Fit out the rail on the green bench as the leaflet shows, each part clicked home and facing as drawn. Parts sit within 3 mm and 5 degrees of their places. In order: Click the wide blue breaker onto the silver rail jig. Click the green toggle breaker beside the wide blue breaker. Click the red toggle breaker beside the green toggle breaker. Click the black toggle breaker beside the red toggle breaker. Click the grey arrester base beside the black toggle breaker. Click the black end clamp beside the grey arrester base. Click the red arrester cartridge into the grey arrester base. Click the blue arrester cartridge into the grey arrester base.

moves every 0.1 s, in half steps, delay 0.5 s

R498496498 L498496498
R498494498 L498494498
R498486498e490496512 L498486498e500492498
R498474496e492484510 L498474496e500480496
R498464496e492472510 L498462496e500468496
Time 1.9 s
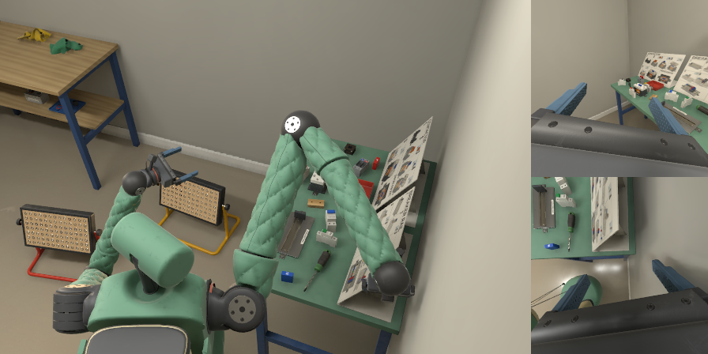C544 R580807443515590541597494477110e521723527 L422799583580507560555531423110e320903527

R498456496e490468512 L498456496e500462498
R498446498e486464512 L498446498e502454504
R498444498e484464513 L496446498e502452506
R498450498e486466512 L496452498e500458502
R498454496e490468512 L498456498e500460498
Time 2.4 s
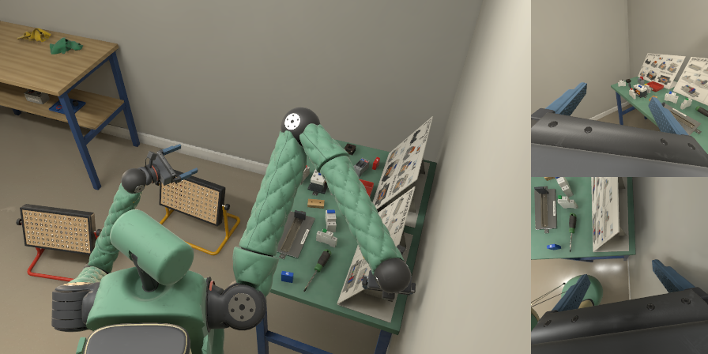C544 R580802443515590541597494477110e521719527 L423794583580507560555531423110e321898527

R498456496e492468512 L498456498e502460498
R498456496e490468512 L498454496e502460498
R498454498e488466512 L498454496e500460498
R496456498e488464512 L498456498e500460496
R496456496e490466512 L498456498e500460496
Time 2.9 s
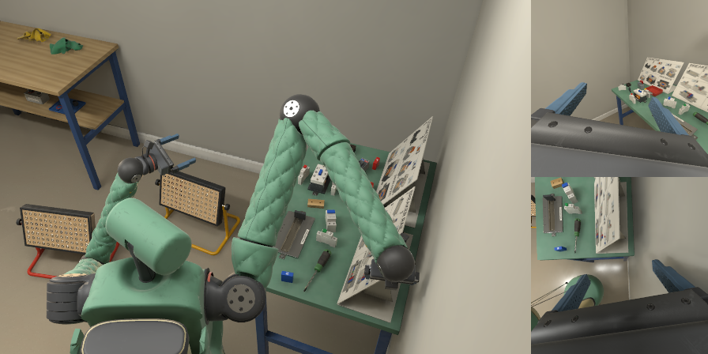C544 R580789443515590541597494477110e520707527 L422781583580507560555531423110e321886528

R498456496e490468512 L498456496e500460498
R498454498e488468512 L498454496e500460500
R498454498e488468514 L498454498e502460498
R498454496e490466512 L496454498e502460498
R498456496e490468512 L496456496e500462498
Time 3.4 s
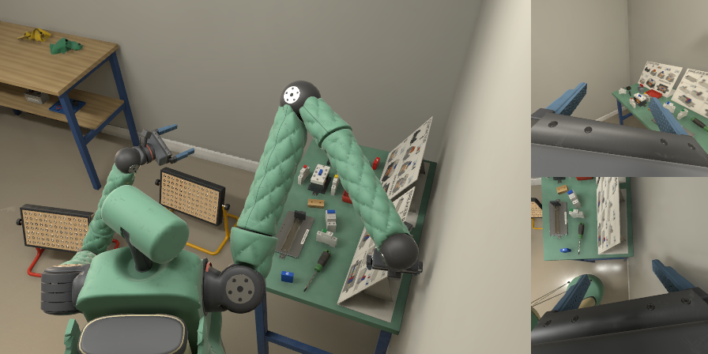C544 R580778443515590541597494477110e520696527 L423770583580507560555531423110e321874528

R498456496e488468512 L498456496e500462498
R496460498e490470514 L498460498e500464496
R496458498e490468514 L498458498e500462494
R498464496e492468512 L498464496e498466490
R498472496e494474512 L498472496e498474490
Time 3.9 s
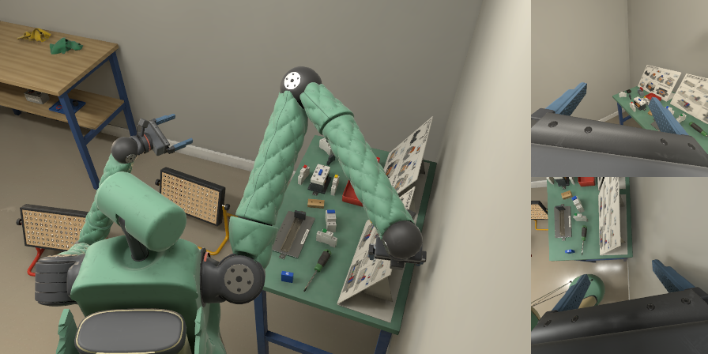C544 R580766443515590541597494477110e520684527 L422758583580507560555531423110e321863528

R498484496e490492514 L498484496e500488494
hold
hold
hold
hold
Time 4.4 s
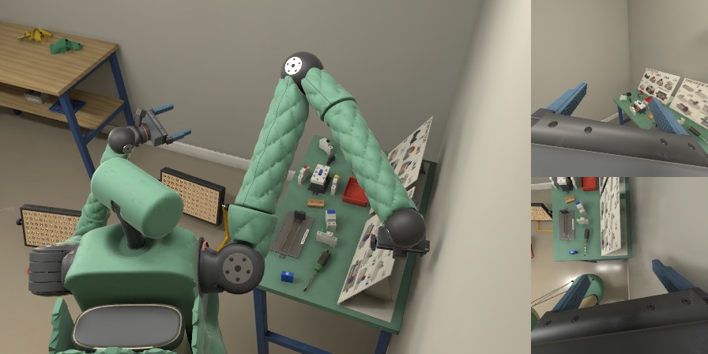C544 R580758443515590541597494477110e521674527 L423749583580507560555531423110e320853527

hold
B501501499
B502504495
B505508489
B507513484
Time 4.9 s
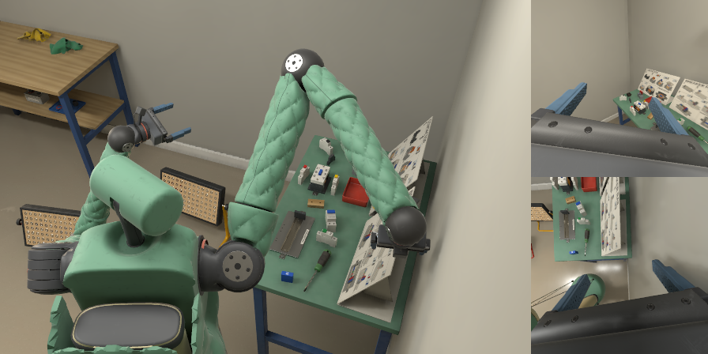C544 R580757443515590541597494477110e521673527 L423749583580507560555531423110e320853527

B510518478
B513522473
B516526468
B518530462
B520533457
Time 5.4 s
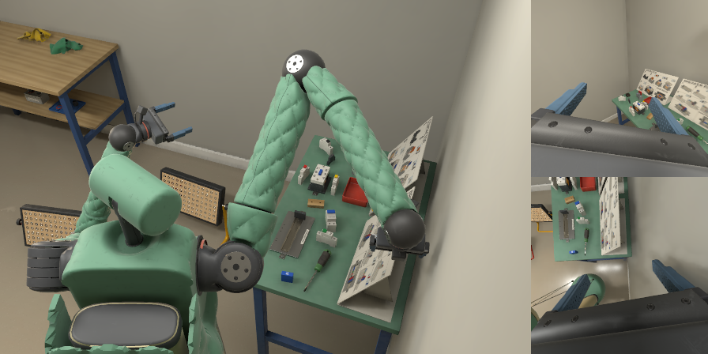C544 R579757440516590540597495475110e521673526 L424749584581507558553531422110e320853529

B523538452
B526541448
B528544444
B529547440
B531550436
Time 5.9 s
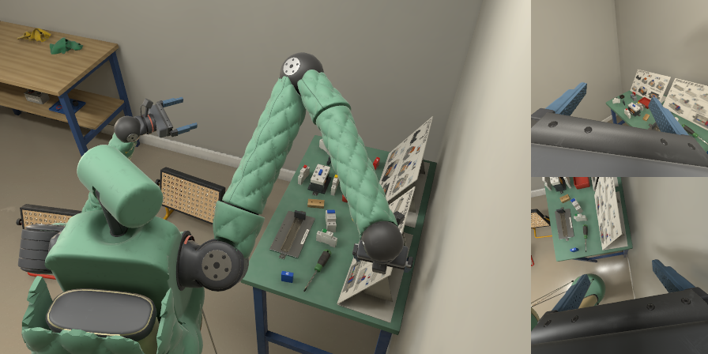C544 R567757430520590538593494464110e519673522 L430749591587507548544531416110e321853547

B534553433
B535555430
B537557426
B538558425
B540560422
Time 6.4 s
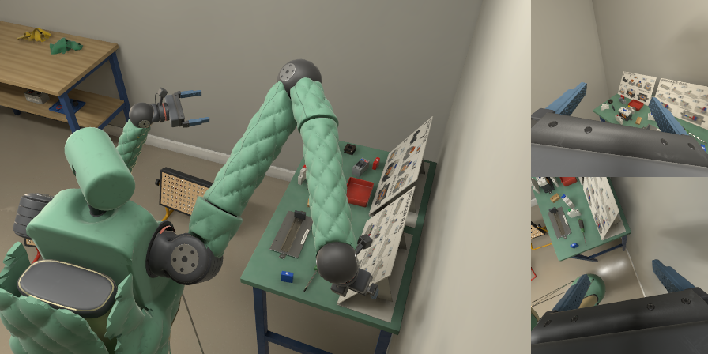C544 R541757412529590532582494443110e516673513 L445749600596507526523531408110e330853586

B541562419
B541563419
B541563419
B541562419
B542564417
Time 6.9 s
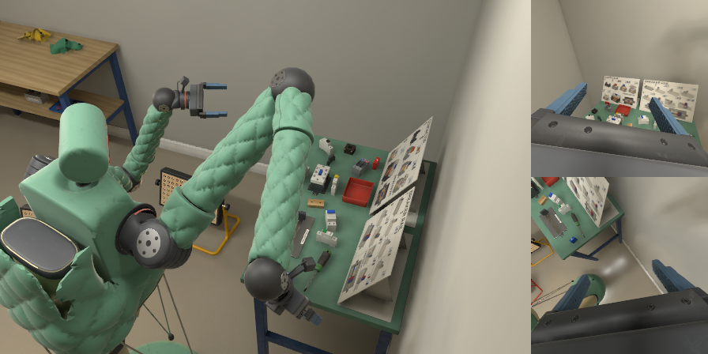C544 R506757400536590523563494423110e510673503 L466749607600507499497531405110e350853625

B541563419
B541562419
B541561420
B540560422
B538558426
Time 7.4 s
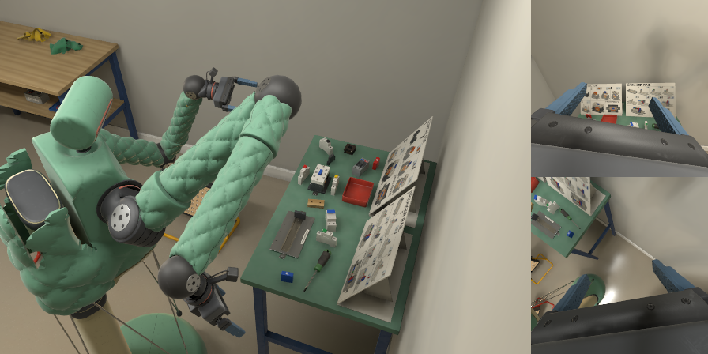C544 R465757398542590511537494407110e500673495 L489749608595507469468531410110e385853659

B537558426
B535555430
B534553432
B532549437
B530546440
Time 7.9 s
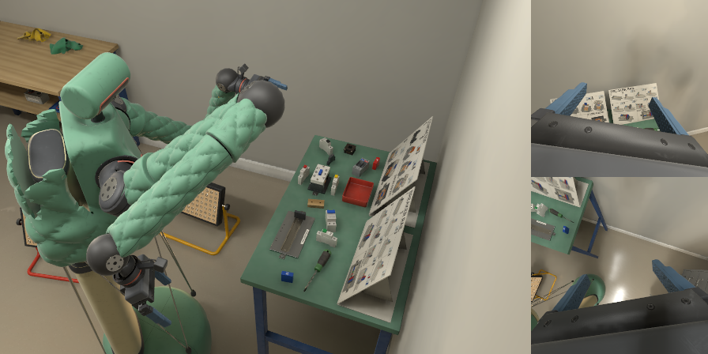C544 R430757407543590500511494401110e491673492 L509749603583507445446531422110e418853678

B528544443
B525541448
B523538451
B520533457
L496496502 B518530462
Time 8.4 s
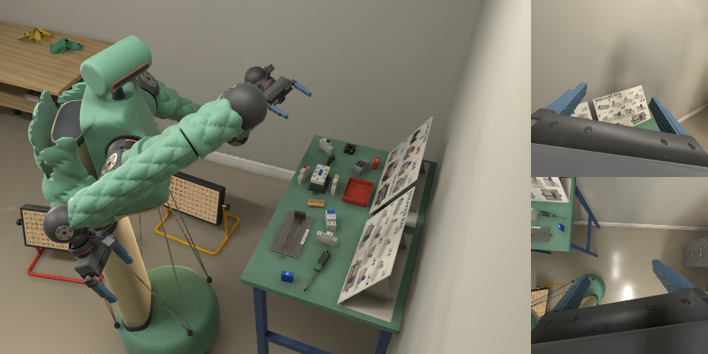C544 R398757426542590488484494402110e478673490 L527749592565507424427531440110e465853690

B516527467
B513522473
B510517478
B508512484
B505508490
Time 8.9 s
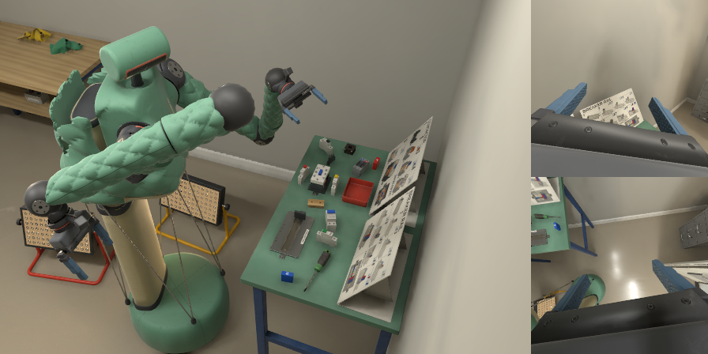C544 R382757440539590481468494405110e472673491 L536749584552507415418531452110e488853690

B502504495
hold
hold
hold
hold
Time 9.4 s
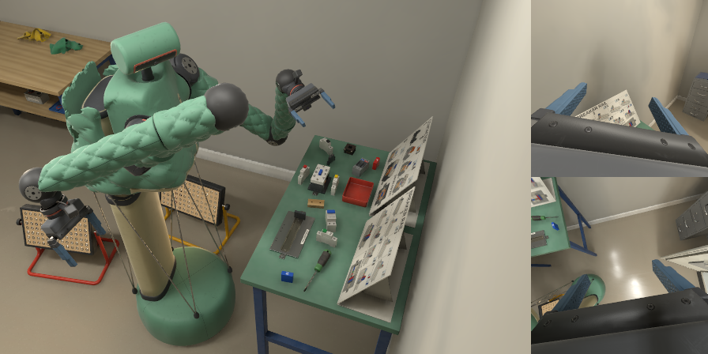C544 R375757449537590478460494409110e468673492 L541749579545507411414531460110e504853689

L508522500502500500460
L516546491506500498460
L518566489516500491461
L514570492526500485500
L510566498531502483500
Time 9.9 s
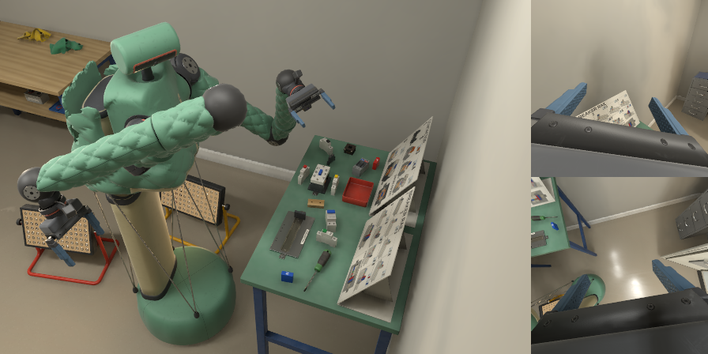C544 R374757449537590478460494409110e468673492 L541749578544507411414531460110e505853689

L508554500533502483500
L508550500535504483500
L506550498535504483500
L506548500533506483500
L504548500534506485500
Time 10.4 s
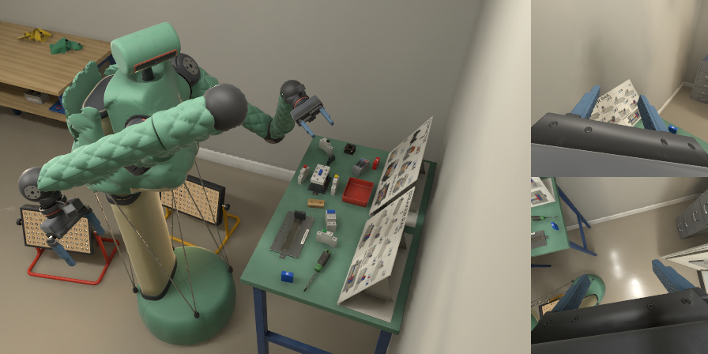C544 R374757449537590478460494409110e468673492 L545763575545516412417543465067e501855696

L504546502534508485500
L504548500534508485500
L506548502534510485500e517470515
L504548502534510487500
L504546502534512487500
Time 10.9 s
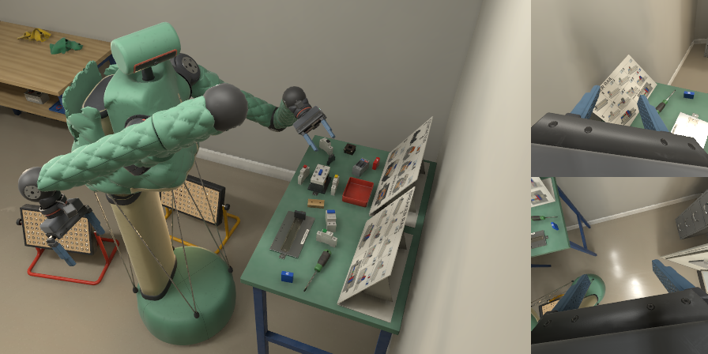C544 R374757449537590478460494409110e468673492 L547778575546536419425564485067e506846707

L504548502536512489500
L504548502534512489500
L504548502534514489500
L504548502534516489500
L504546502534516491500
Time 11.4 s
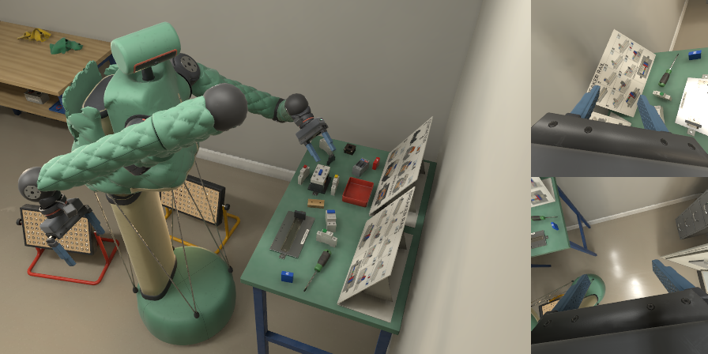C544 R374757449537590478460494409110e468673492 L549793574546555430436575517067e512836714

L502546502534516491500
L504546502534516491500
L504548504534518493500
L502548504534518495500e518480485
L502546504532518495500e515484481
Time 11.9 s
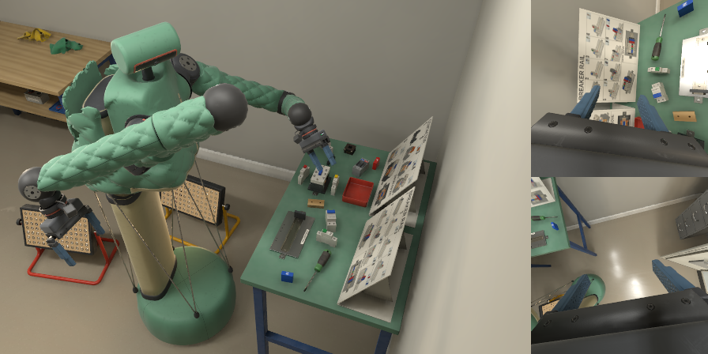C544 R374757449537590478460494409110e468673492 L551807574544570444448571548067e517827715

L502544502532520495500
L504546504532520497500
L504546504532520497500
L504546504530520499500
L502544502530520499500
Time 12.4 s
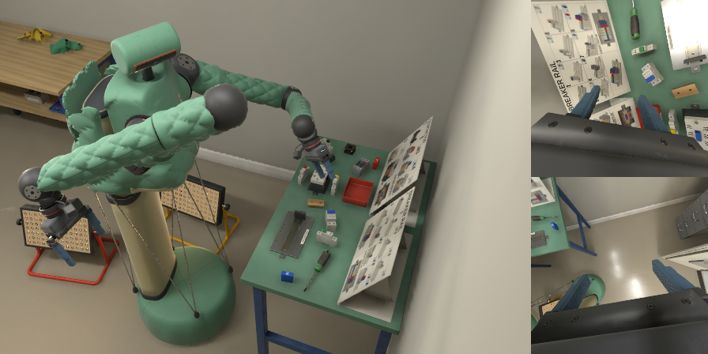C544 R374757449537590478460494409110e468673492 L552819574542581459461557572067e521822713

L502544504532520499500
L502548504532522501500
L504550504530522503500
L504560502530522503500e509500466
L506570500524516503500
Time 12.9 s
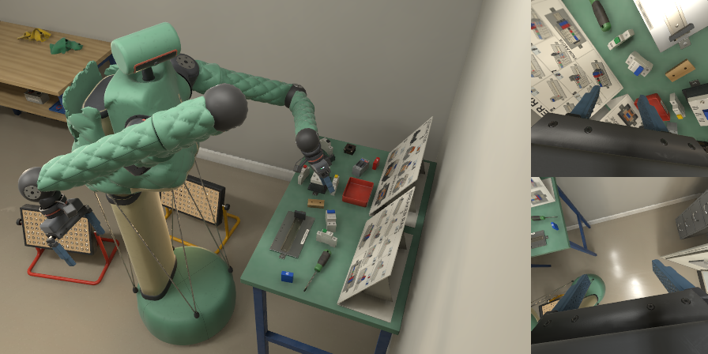C544 R374757449537590478460494409110e468673492 L554832574538589476479534592067e525816709

L508580500516512503500
L508570500508506502500
L506550500502502500500
L500524500
hold
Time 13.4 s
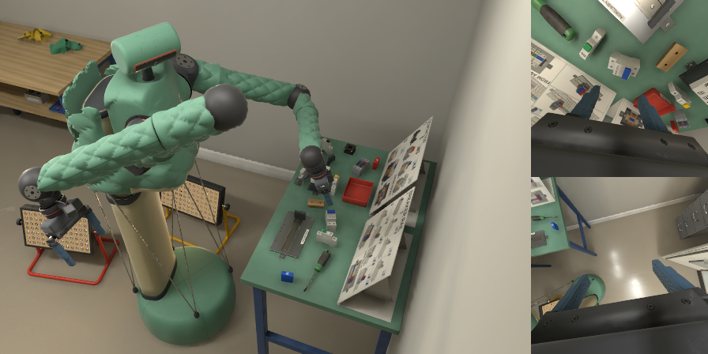C544 R374757449537590478460494409110e468673492 L555847574535594495498506600067e529812702

hold
hold
hold
L500498502
L500496504
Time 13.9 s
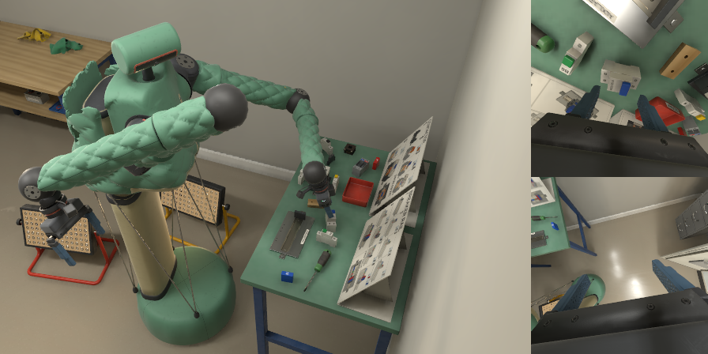C544 R374757449537590478460494409110e467673492 L557862573533594499502500600067e528816699

hold
hold
hold
L502514500
L504532500
L506540500
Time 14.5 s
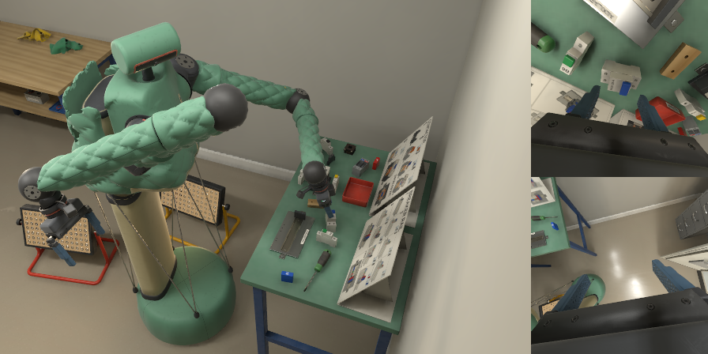C544 R374757449537590478460494409110e468673492 L557861573533594499502500600067e528816699

L506536502e490524494
L504528502
L500516502
L500504502
hold
hold
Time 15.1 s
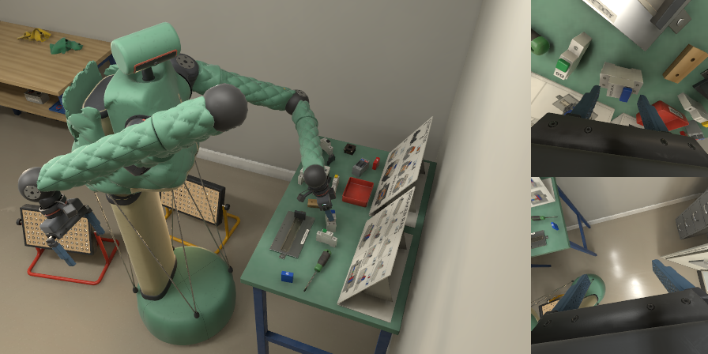C544 R374757449537590478460494409110e468673492 L558867573533594499502500600067e527818699

L498498504500498500460
L498498504500498500460
L498498502500500500460
L500496502500500498460
L498496502500500498490
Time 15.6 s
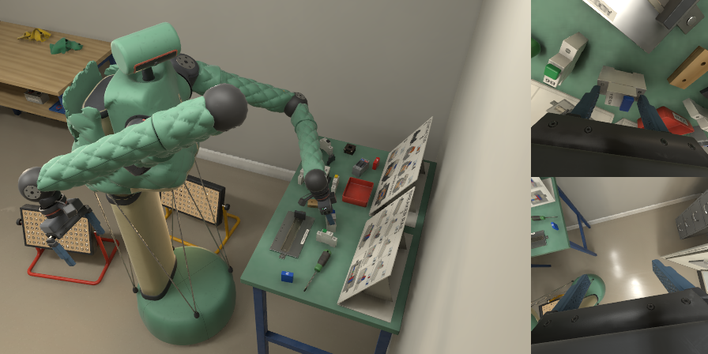C544 R374757449537590478460494409110e468673492 L559872573533594499502500600067e526820699

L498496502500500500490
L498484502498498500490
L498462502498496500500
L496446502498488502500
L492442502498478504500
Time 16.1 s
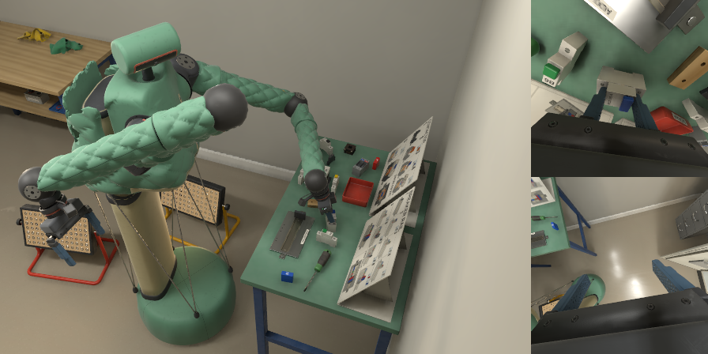C544 R374757449537590478460494409110e468673492 L559872573534594500501500600044e526820699

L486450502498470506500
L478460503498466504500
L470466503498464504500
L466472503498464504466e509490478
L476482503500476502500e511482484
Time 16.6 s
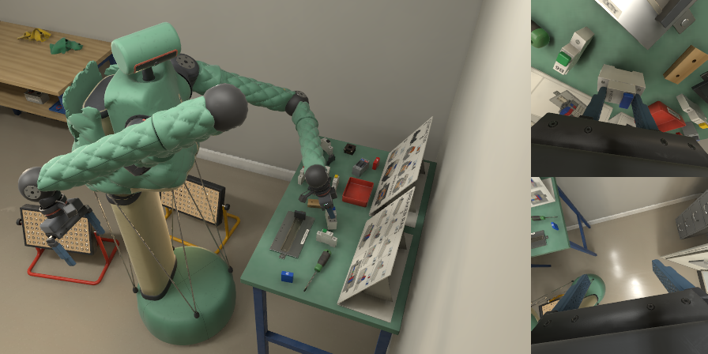C544 R374757449537590478460494409110e467673492 L559863573532595501492501600045e527818698

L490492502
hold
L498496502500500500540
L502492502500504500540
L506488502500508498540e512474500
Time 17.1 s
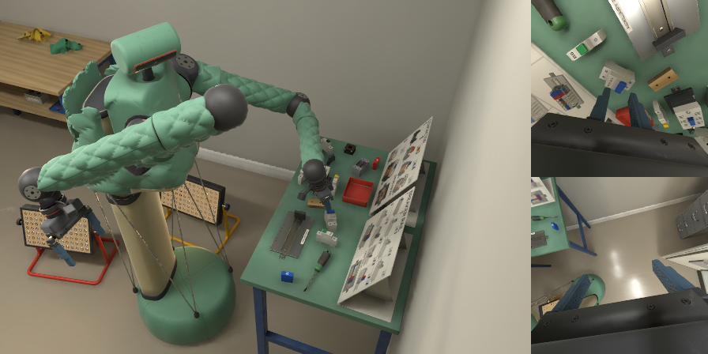C544 R374757449537590478460494409110e468673492 L553855573527596508464502593021e528817694

L510494502502516498540e518456505
L514506502502524496540e514460508
L514520502502528496525e506480508
L512524502502528496500
L510522502502522496500
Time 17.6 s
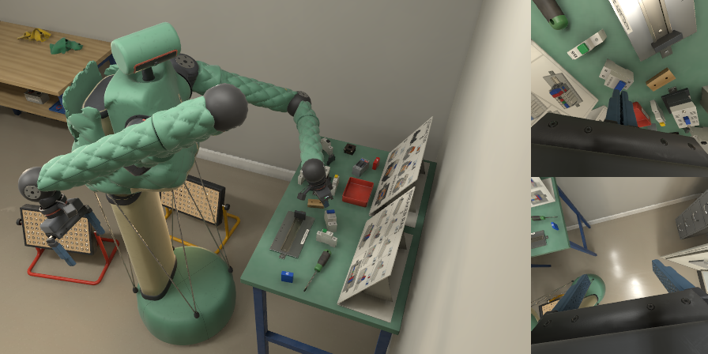C544 R374757449537590478460494409110e468673492 L553854573528596509465502594023e530814694

L506520502502514498500
L502514502500508498500
hold
hold
L498498502
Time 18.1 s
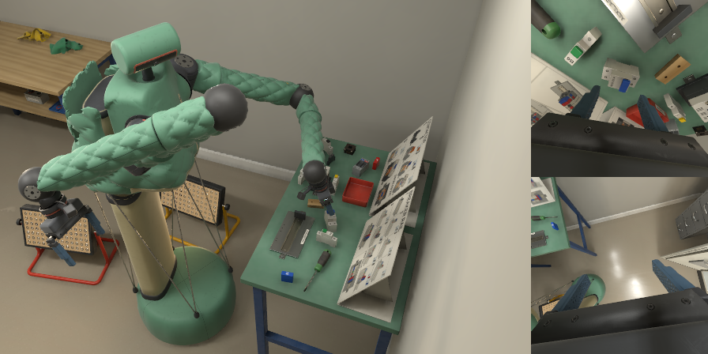C544 R374757449537590478460494409110e468673492 L557859573532595504486500599067e532808696

hold
hold
hold
hold
L500514502
L504532502
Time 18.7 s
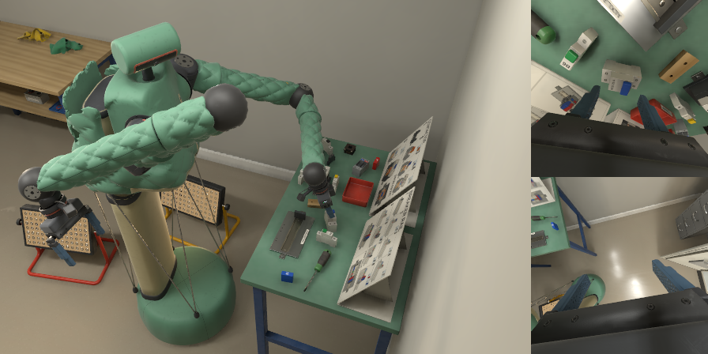C544 R374757449537590478460494409110e468673492 L557862573534594503491500600067e531808697

L504540504500498500500
L506536504
L504526502
L502514502
L498504502
L498500502
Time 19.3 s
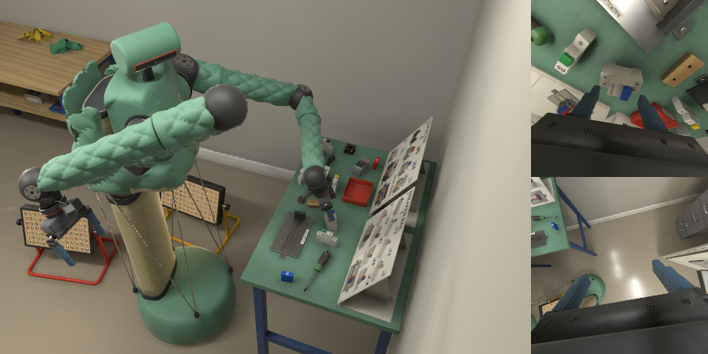C544 R374757449537590478460494409110e468673492 L558866573534594503491500600067e531809697

L498498502500500500460
L498498502500500500460
L498496502500500500460
L498496502500500500460
L498492502500500500490
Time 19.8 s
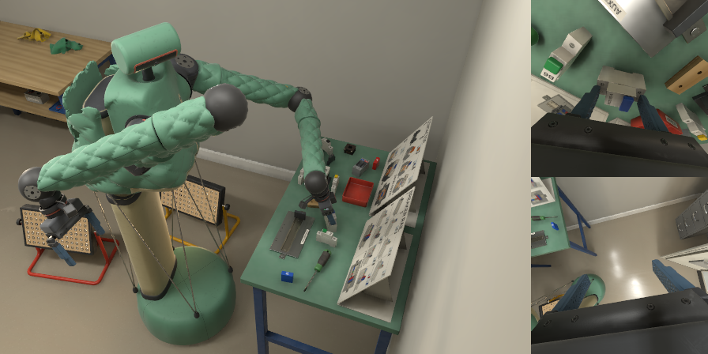C544 R374757449537590478460494409110e467673492 L559872573534594503490500599067e530812697

L496474502500498500490
L494452502500494500490
L486444502498482502500
L478446503498470504500e501504480
L472454503498466504500
L468462501498464502500
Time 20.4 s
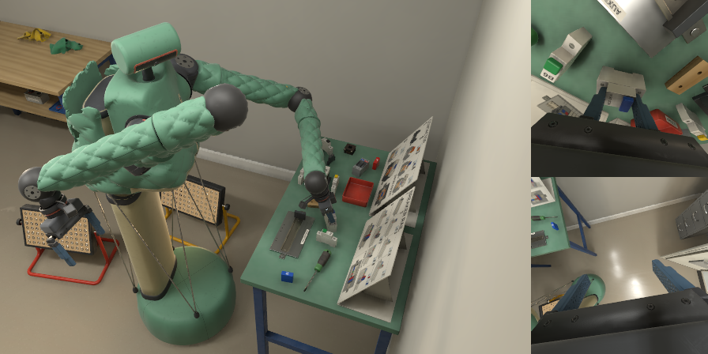C544 R374757449537590478460494409110e468673492 L559871573533594504490500599044e530811697

L464470501500464502500e507494476
L458472501500464502500e515474475
L456476501500464502500e517466477
L454484503500464502500e515470477
L452488504500464502500e513470478
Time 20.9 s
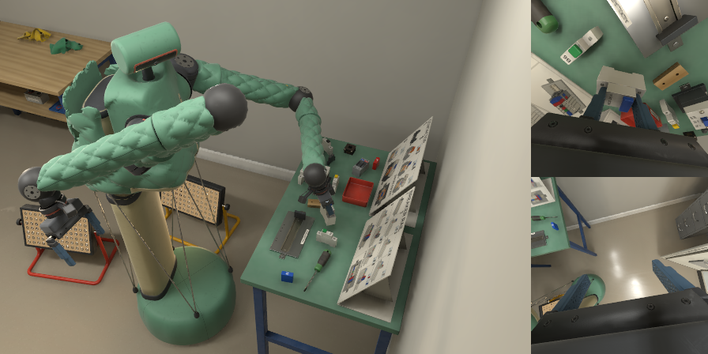C544 R374757449537590478460494409110e467673492 L555860573530595508471501596044e531810695

L450494504500464500500e511474478
L452498502502464500500e511474476
L452506504502464500500e511476474
L456510503502464498500e511474476
L456518505504464498500e509480476
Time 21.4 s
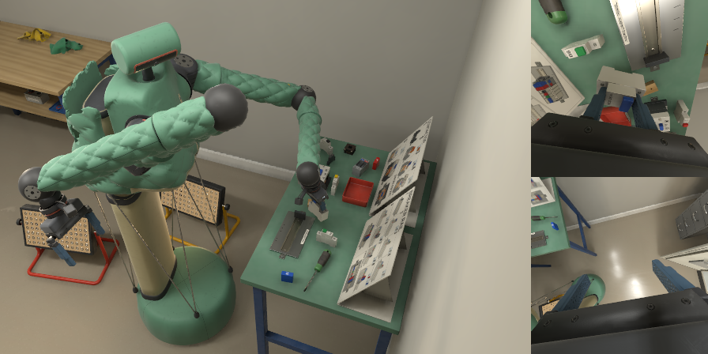C544 R374757449537590478460494409110e468673492 L545854573524596517441500581044e534805690

L460526507504468498500e507482476
L466536509502472498500e505484480
L476538511502482498500e507476484
L488534510e508474486
L494520506e504486490
